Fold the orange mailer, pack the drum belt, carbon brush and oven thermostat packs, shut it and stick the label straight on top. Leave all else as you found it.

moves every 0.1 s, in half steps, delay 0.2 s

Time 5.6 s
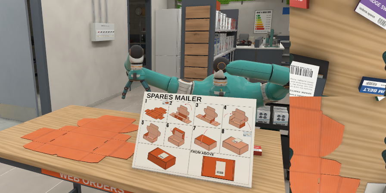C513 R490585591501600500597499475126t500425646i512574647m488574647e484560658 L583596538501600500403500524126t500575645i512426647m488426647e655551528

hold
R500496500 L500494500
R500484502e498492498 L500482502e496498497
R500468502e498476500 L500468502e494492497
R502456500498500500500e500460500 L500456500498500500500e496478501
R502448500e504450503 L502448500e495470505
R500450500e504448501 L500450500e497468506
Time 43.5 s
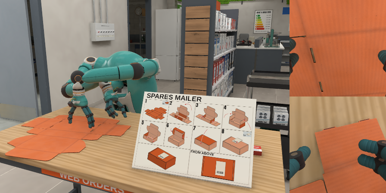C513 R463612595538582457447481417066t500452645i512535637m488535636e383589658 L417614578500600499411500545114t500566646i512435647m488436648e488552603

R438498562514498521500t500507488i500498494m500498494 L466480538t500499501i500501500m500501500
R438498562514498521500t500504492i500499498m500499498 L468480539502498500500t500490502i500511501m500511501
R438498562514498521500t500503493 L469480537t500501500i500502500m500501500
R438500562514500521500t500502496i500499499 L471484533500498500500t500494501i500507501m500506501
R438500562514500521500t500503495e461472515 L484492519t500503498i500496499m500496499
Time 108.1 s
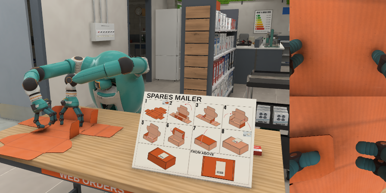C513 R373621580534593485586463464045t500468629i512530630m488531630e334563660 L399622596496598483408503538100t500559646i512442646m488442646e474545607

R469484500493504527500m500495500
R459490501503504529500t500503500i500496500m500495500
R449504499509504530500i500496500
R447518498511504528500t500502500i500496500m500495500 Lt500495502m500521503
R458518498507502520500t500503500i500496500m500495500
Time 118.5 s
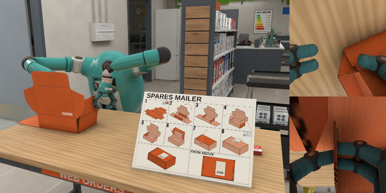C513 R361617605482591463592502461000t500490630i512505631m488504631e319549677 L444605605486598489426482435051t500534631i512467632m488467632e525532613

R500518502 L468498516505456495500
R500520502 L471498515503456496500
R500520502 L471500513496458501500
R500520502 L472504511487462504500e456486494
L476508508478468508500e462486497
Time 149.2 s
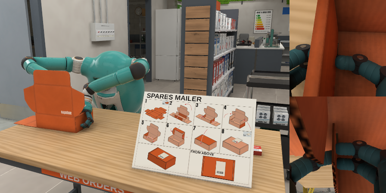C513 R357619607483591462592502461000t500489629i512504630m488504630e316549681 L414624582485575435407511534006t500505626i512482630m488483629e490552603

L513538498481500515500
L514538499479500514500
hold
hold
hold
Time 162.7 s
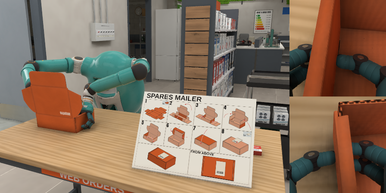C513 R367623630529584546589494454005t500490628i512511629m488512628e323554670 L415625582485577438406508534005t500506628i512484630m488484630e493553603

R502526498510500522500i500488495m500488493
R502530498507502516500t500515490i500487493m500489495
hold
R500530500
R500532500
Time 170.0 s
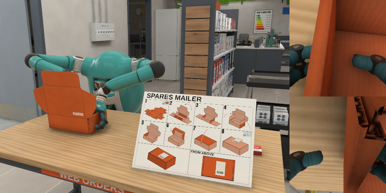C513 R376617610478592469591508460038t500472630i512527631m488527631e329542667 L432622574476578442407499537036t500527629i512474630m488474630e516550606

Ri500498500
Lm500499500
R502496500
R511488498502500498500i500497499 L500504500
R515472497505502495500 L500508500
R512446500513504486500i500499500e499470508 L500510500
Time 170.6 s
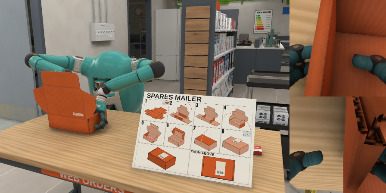C513 R377616610478593469591508459037t500472630i512526631m488527631e329542667 L432622574476578442407499537037t500527629i512474630m488473631e516550606

R511430504520498479500i500501501e495466515 L500508500e498502500
R518444501519482485500i500502501 Le500504500
R525470497518468493500 L500502502
R530484491512456500500i500501500
R530496491509450504500
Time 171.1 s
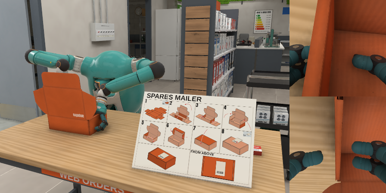C513 R382602610491598482594502467037t500472630i512526631m488527631e329536668 L432624574476578442407499537037t500527629i512474630m488473631e516551606

R532500490507450503500 L500500500
R534500490508450501500
R534500490506448501500
R533500488506448501500e524502480
R533500488506450501500
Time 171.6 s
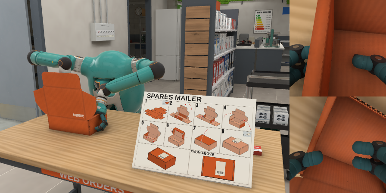C513 R391601608497599489599504514037t500472630i512526631m488527631e335537663 L432624574476578442407499537037t500527629i512474630m488473631e516552606

R532500490504448499500
R532504490504448499500
R528506489502450498500
R528510489502450498500
R530522489502452498500
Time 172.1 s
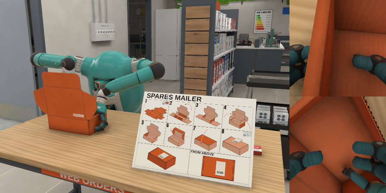C513 R400602605503600494580501560037t500472630i512526631m488527631e341540657 L432624574476578442407499537037t500527629i512474630m488473631e516552606

R537544487503458505500e539522475
R542562483502464509500e553528469
R540572483500470508500e550536473
R529572487501476506500e541538479
R513562494e525534486
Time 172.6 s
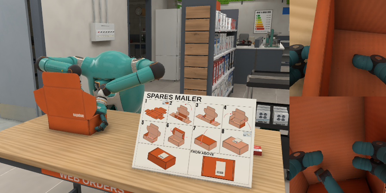C513 R410613601502600499550500587037t500472630i512526631m488527631e351546651 L432624574476578442407499537037t500527629i512474630m488473631e516552606

R504548499500496502500e509524496
R502524500
hold
R500502502
Rm500501499
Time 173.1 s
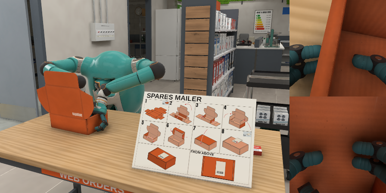C513 R412625599499600501542500591037t500472630i512526631m488526631e357554647 L432624574475577441407499538037t500527629i512474630m488473631e517552606

R498504502
R498512500
R498520498
R498518498
R498518498
R498522500
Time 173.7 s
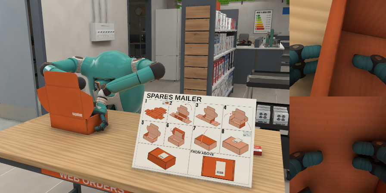C513 R412627599499600501542500591037t500472629i512526630m488526630e357555647 L432624574475577441407499538037t500527629i512474630m488473631e517552606

R498528500i500500502m500500501
R498532500i500501502m500501501
R498534500t500501501i500499502m500499502
Rt500504500i500497501m500497501
R498536500t500507499i500494501m500494500
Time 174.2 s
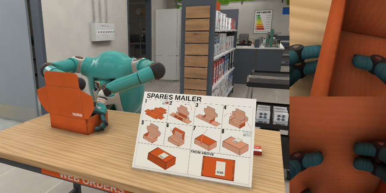C513 R412627599500600500542500591037t500473628i512527628m488527628e357556647 L432624574475577441407499538037t500527629i512474630m488473631e517552606

Rt500510498i500492500m500492499
R498534502t500507499i500494501m500494500
Rt500503501m500497502
Rt500498503i500498504
Rt500495504i500501505m500502504 L500496500
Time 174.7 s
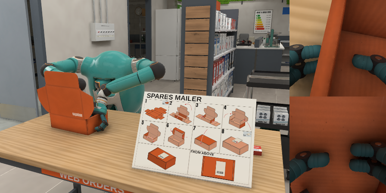C513 R413628599500600500542500591024t500481625i512522625m488521626e358556647 L432624574475577442407499538037t500527629i512474630m488473631e517552606

R494532499t500494504i500502505m500503504 L500492500505498497500
R494536499t500493504i500503505m500504504 L498488498507498495500
Ri500504505m500505504 L498482498507498495500
Rt500493505 L498478498507498495500
L500488500509498494500
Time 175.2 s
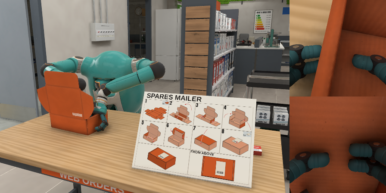C513 R413628599500600500542500591023t500481625i512521625m488520626e358556647 L432624574476578443407499538037t500527629i512474630m488473631e516552606

R494538499 L501494496509498494500
Rt500493504 L499492496509500496500
Rt500493505m500505505 L499492496507500497500
L501492496507500497500
Ri500505505 L499492496505500497500
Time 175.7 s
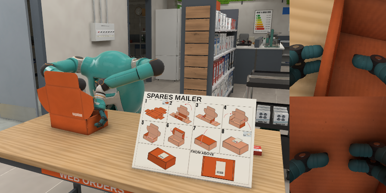C513 R413628599500600500542500591024t500480625i512522625m488521626e358556647 L432619574479583448407500537037t500527629i512474630m488473631e515548606

hold
L499502496502500498500
hold
hold
hold
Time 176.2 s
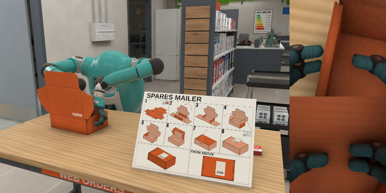C513 R413628599500600500542500591024t500480625i512522625m488521626e358556647 L432617574481585450407501537037t500527629i512474630m488473631e515546606

R494538499500502502500
Rm500506505 L501504494
Rt500493505 L501506492
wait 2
Lt500498500i500501500m500502499
Lt500495500i500505500m500505499
L499502496m500505500
Li500504500m500505500
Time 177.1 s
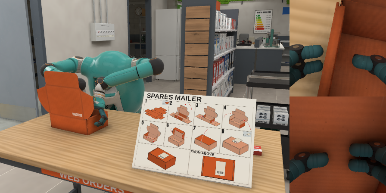C513 R413628599500600500542500591025t500480625i512522625m488521626e358556647 L432618574481585450407501537037t500527629i512474630m488473631e515547606

Lt500498500i500504500m500505500
Lt500498500i500504500m500505500
Lt500497500i500504500m500500501
Lt500497500i500504501m500499500
Lt500496500i500504501
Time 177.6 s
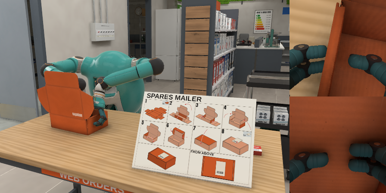C513 R413628599500600500542500591025t500480625i512522625m488521626e358556647 L432618574481585450407501537025t500522630i512480630m488480631e515547606

Li500499500
Lt500496500
Li500499499
Lt500497500
Lt500497500
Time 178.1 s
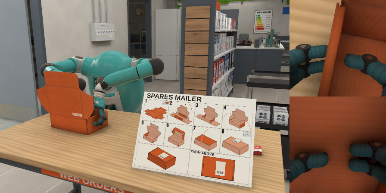C513 R413628599500600500542500591025t500480625i512522625m488521626e358556647 L432617574481585450407501537020t500517630i512482631m488479631e515547606

Lt500497500
hold
Lt500498500
Lt500498500
Lt500498500
Lt500498500
Lt500498500
Lt500498500
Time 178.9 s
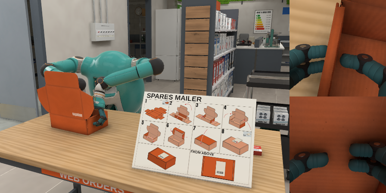C513 R413628599500600500542500591025t500480625i512522625m488521626e358556647 L432618574481585450407501537014t500511630i512481631m488478631e515547606

Lt500498500
Lt500498500
Lt500498500
Lt500498500
Lt500498500
Lt500502500m500501500
Lt500498497i500505498m500505498
Lt500492492i500510495m500511495
Lt500486488i500515492m500515492
Lt500487490i500513493
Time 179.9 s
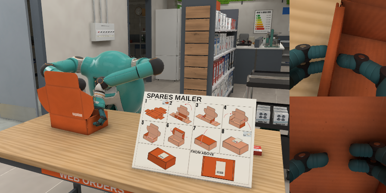C513 R413628599500600500542500591025t500480625i512522625m488521626e358556647 L432618574481585450407501537011t500507630i512481631m488479631e515547606

Lm500513494
L498502498502502502500
L501502496504508503500
L503504494506512503500i500513494
L505504493506512503500
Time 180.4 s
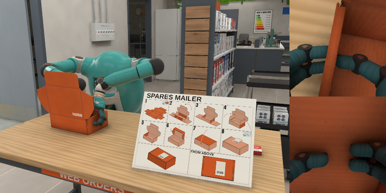C513 R413628599500600500542500591025t500480625i512522625m488521626e358556647 L432618574480585451408500538006t500505627i512484629m488481630e516547606

L505504493505510505500
L506506491507510505500
L508506489506512503500t500486490
L508508489506512503500e519492508
L508508489504508503500
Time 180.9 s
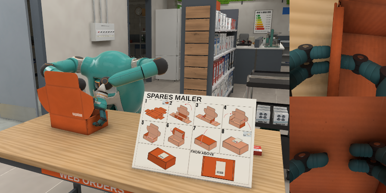C513 R413628599500600500542500591025t500480625i512522625m488521626e358556647 L433618574471586457412495548005t500506628i512485629m488483629e521547608

hold
R494540499 Lt500485488m500509495
hold
hold
L506508489501498496500
L506514489494500487500
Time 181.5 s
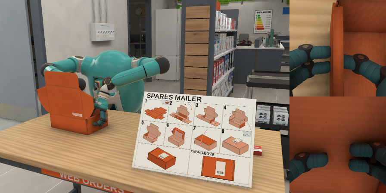C513 R413628599501600500542500591025t500480625i512522625m488521626e358556647 L433618574466586461416491554005t500506628i512485629m488485629e523546609

L504520491488500477500
L504526491487500473500
L506530491488500475500
L506534491495500485500t500486490i500514494m500510495
L508536489
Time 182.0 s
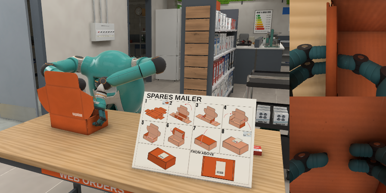C513 R413628599500600500542500591025t500480625i512522625m488521626e358556647 L433618574475586456416504554005t500506628i512484629m488485629e517545607

L508536489
L508538489
L508536491
L510536492
hold
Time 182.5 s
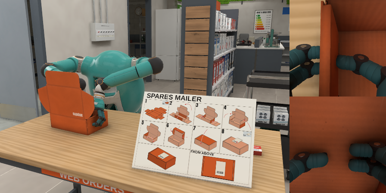C513 R413628599501600500542500591025t500479625i512522625m488521626e358556647 L432619573482585451416512553006t500506626i512482629m488484628e514546606

L510536492
L508536491
hold
L510534492
hold
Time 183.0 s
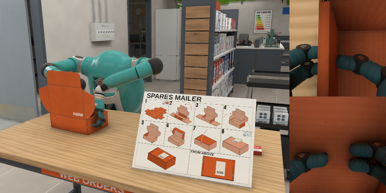C513 R413628599501600500542500591025t500479625i512522625m488521626e358556647 L432621573482585451416512553006t500506626i512482629m488484628e514546606

hold
hold
L507510493502500498500t500491494i500510496m500507497
L513514494503500496500t500498499i500503500m500502500
L515512495501500496500t500501499i500499500m500499500
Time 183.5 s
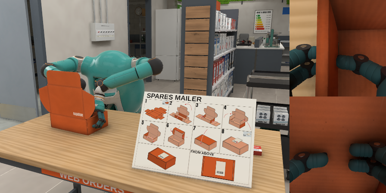C513 R413628599501600500542500591025t500479625i512522625m488521626e358556647 L432621573482586452416512554006t500506626i512483629m488484628e514547606

L515508495t500502499i500497500m500497500
L511506494t500502499i500495500m500495500
Lt500506501i500494500m500494500
Lt500519501i500487502m500486502
L505500497t500523502i500490501m500489502
